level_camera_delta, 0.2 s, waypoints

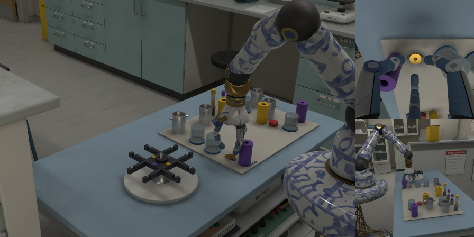R 193 710 1266, 1 100 0, -28 0 96, 43, tips 0 -29 146, 25 14 146, -26 15 147. Base. Camera 764, 1 44 90, 100 -3 0

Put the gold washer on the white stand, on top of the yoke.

R498509500500501500491t500504499i494497498m506496498
